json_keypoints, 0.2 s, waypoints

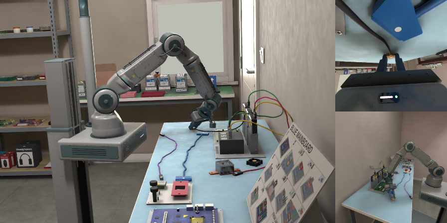R 375 364 21, -56 47 -69, -64 -77 0, 22. Base. Camera 811 -1696 571, -26 94 -22, 97 25 -5
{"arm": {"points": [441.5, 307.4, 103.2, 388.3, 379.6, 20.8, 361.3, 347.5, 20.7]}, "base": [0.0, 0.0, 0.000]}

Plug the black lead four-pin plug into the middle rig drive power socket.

{"arm": {"points": [449.2, 307.8, 140.6, 391.8, 364.6, 51.3, 379.6, 348.8, 51.3]}}
